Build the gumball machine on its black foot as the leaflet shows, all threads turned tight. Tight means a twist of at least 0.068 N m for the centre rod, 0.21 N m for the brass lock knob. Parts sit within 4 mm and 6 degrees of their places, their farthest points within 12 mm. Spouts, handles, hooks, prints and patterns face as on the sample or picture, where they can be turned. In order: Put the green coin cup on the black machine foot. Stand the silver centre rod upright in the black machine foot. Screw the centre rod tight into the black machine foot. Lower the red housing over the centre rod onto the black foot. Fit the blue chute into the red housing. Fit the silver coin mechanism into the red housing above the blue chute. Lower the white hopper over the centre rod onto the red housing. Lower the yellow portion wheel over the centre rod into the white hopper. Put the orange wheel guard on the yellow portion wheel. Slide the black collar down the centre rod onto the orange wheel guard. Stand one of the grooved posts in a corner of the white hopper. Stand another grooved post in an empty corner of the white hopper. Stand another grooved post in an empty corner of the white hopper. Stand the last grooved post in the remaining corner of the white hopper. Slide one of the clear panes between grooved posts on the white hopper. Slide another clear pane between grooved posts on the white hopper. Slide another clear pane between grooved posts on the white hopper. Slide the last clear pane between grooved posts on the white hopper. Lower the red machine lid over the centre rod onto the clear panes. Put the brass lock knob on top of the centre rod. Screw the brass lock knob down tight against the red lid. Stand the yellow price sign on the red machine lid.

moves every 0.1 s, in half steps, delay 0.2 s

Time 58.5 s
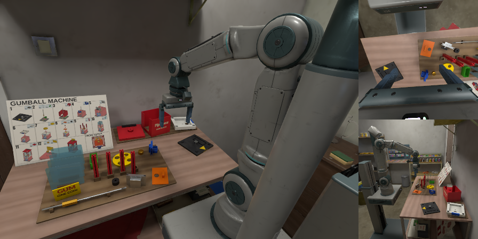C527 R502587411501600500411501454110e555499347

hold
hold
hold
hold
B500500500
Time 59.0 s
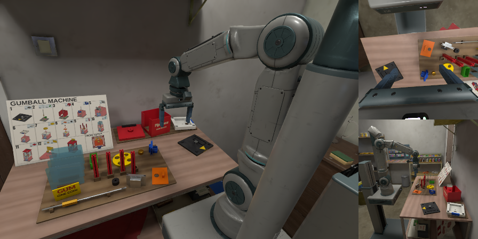C527 R503587411500600500411500455110e555499346

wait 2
R483504500500508500500
R459512501500520500500
R428520500500536500500
R404526501500548500500
R384532501500556500500
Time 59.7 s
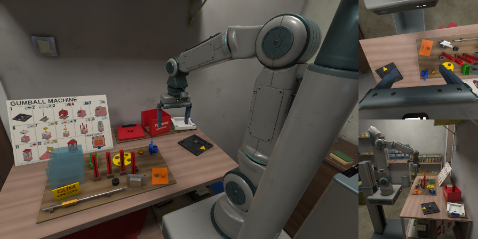C527 R498588411501600500407501463110e552500351

R373534503500562500500
R368536502500566503500
R368536502500566503483
R370536501501566501500
R368536502501566501500
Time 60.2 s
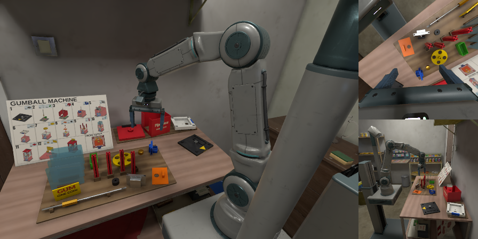C527 R467597411500600500401500515107e532506367

R367534500501566501500
R368534502500564503500
R370540501500564503500
R375548503501562501500
R392566501500554500500
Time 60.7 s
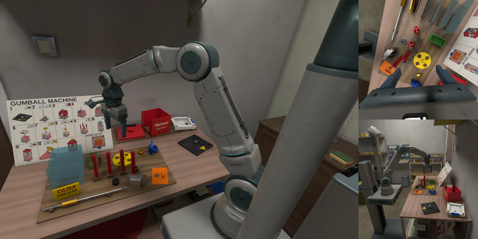C527 R433606412500600500425500566093e505522374

R415586501500542500500
R448598503500526503500
R474598505500514503500
R493578504
R499552501
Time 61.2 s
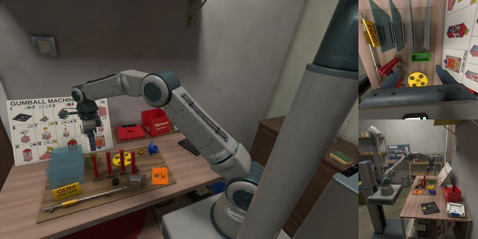C527 R411626412500600500455500589093e487542377

R500524500
R500506500501500501500
hold
hold
R501500501
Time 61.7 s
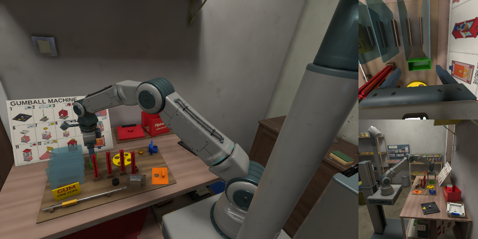C527 R411636412500600500456500590093e485544377

hold
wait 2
R500512503
R498524507
R498540507
R499546504
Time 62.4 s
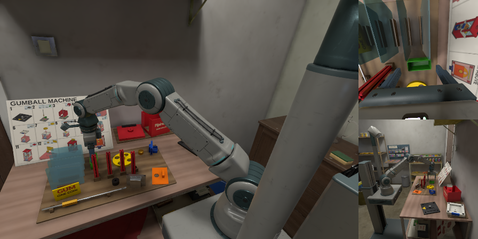C527 R411638413499600500456500590093e485545378

R500542500
R500530500
R500516500
hold
hold
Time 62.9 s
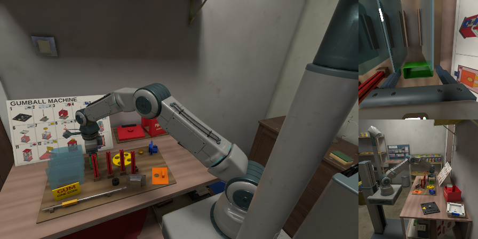C527 R411647413500600500456500590093e483550379

R500498500500500500460
R500498500500500500460
R500500500500500500460
R503500500500500500490
R503500500500500500490
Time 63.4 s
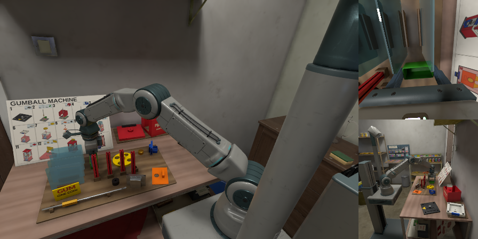C527 R410647413500600500456500590073e483550379

R500500500500500500490
hold
hold
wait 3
R501480501
R504458501
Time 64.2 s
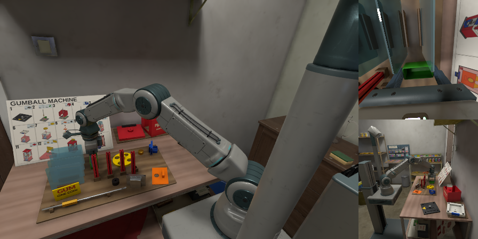C527 R411647413500600500456500590073e483550379

R514434506500498500500
R532424513
R562434529500496500500
R590452544500494500500
R611476557500492500500
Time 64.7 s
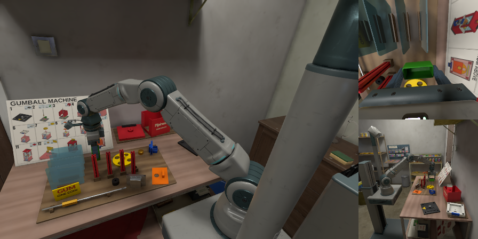C527 R417632416499600500454499589073e490539378

R619490560500492500500e572446528
R625500560500492497500
R626500562500492497500
R625500563500490500500
R625500563500490500500
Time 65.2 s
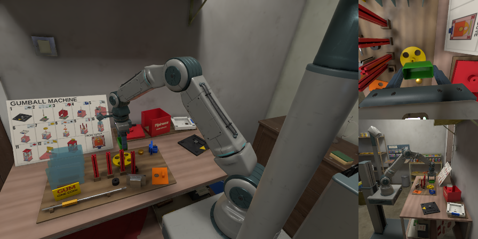C527 R447629431500600500448500586073e507526384

R625500563500492500500
R623498562500492500500
R625498560500492500500
R625500560500492497500
R623500562500492497500
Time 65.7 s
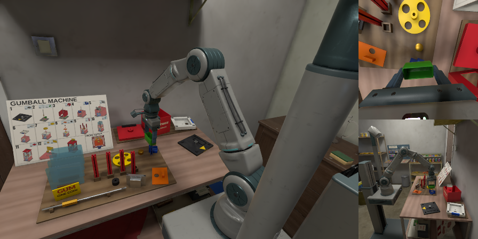C527 R479629446499600500441499581073e524519390

R623500562500492500500e560496528
R626500562500492500500e562498529
R626500562500490500500e559502529
R623500562501490499500e553506529
R623500562501492499500
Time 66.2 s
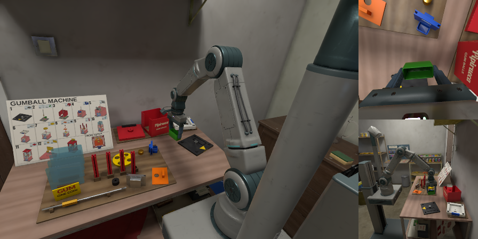C527 R511629462500600500435500576073e539518396

R622506560501492499500
R616516557500492500500
R593538547500494500500
R567554532500496500500
R536556518
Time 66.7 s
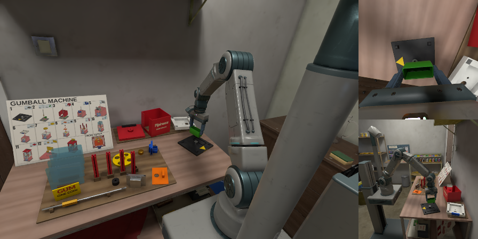C527 R541633477499600500430500571073e551523405

R515544507
R503524503
hold
hold
R499500499
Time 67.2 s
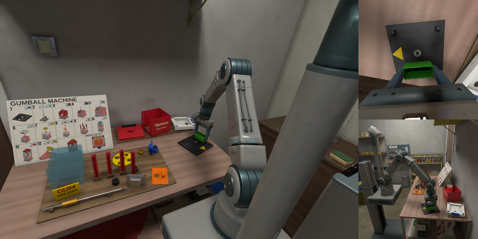C527 R546642479500600500429500571073e553528411

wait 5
R499502499
R496504499
R494506497
R496506499
R499508499
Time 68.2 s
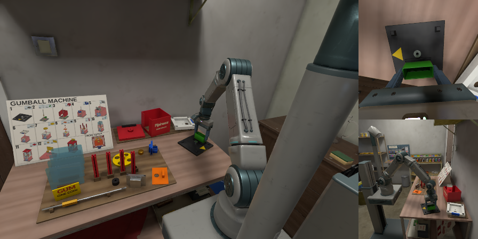C527 R545643479500600500429500571073e552528411

R500510500
R500512500
R500512500
R500510500
R500510500
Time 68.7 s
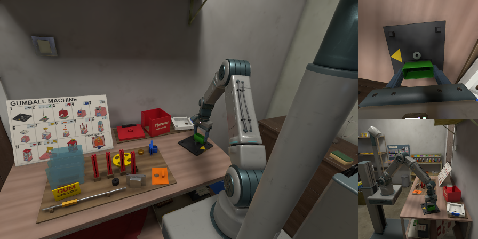C527 R544645478500600500429500571073e552529412

R500500500
hold
hold
hold
hold
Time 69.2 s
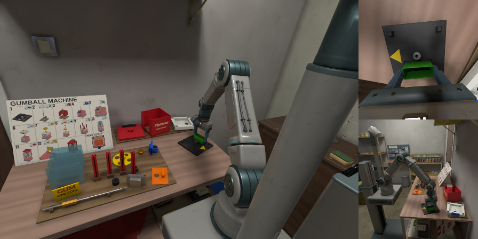C527 R544646478500600500429500571073e552529412

hold
R500500500500500500520
hold
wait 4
R500480500
R499460499
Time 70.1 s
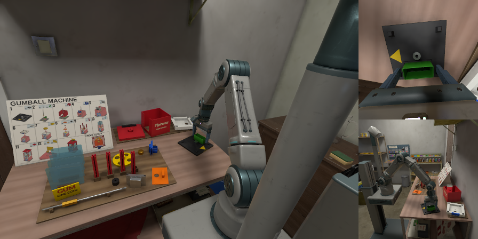C527 R544646478500600500429500571093e552529412

R489442491
R476438478
R451440455497504503500
R428448431496506504500
R408460416496506504500
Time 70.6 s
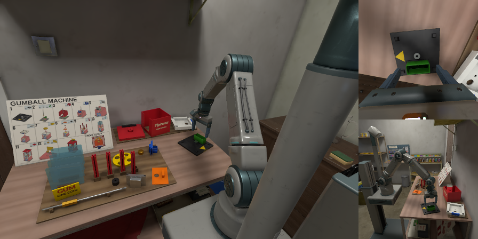C527 R540633474499600500430500571093e550522404

R401468409496506504500
R401472406496508507500
R401470406496508507500
R401470406496508507500
R398472406494508506500
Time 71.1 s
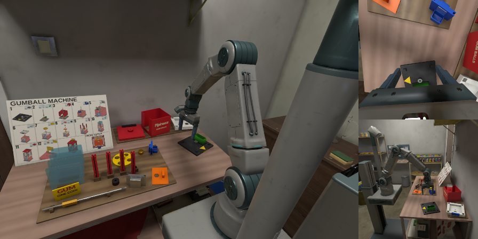C527 R515624451494600497435499576093e544512388

R401474406494508506500
R401474406494506506500
R401476406497506506500
R401478406497508506500
R400480408496508507500
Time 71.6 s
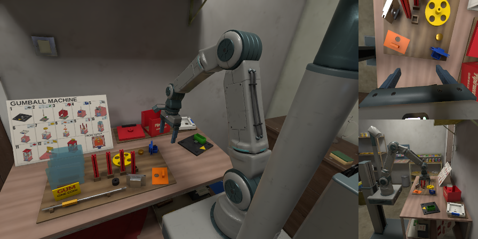C527 R490617427489599494440499580093e539507374

R400482405494508506500
R400486405494506506500
R398488403496506507460
R400492405496508507460
R400494405496508507460e468508492
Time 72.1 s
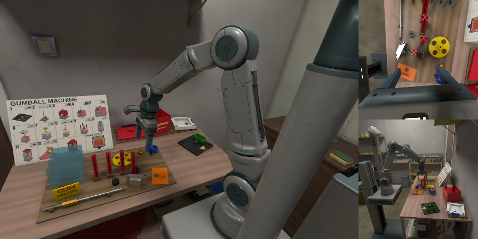C527 R464613403484598491446499584081e533506367

R400498405496508507479
R401498406494508506500
R401500403494508506500
R401502403496508507500
R405510408497506506500
